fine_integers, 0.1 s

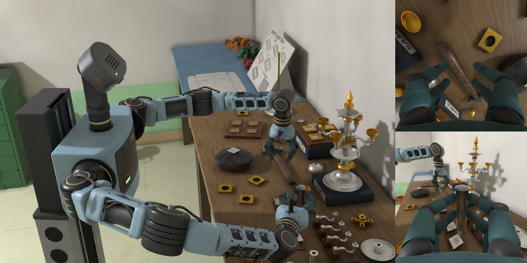R 615 -41 185, 26 96 -4, 97 -26 3, 14, tips 18 -14 131, 19 17 130, -19 16 130, -19 -15 130. L 573 359 97, -2 4 -100, -97 22 3, 41, tips 18 29 131, 19 -29 131, -19 -29 131, -19 29 131. Base. Camera 528 -1170 967, -15 88 -45, 99 13 -6
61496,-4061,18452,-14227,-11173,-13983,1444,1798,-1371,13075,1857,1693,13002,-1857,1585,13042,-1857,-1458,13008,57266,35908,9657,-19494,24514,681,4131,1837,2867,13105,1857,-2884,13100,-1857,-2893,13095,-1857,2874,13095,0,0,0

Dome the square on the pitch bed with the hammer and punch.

61465,-4059,18527,-14211,-11172,-13985,0,1779,1537,11473,1957,-2501,10003,-1757,-2725,9737,-1757,2736,9708,59894,34580,9171,-23891,19861,618,4130,1837,2873,13102,1857,-2897,13096,-1857,-2907,13092,-1857,2885,13092,-6,1,0
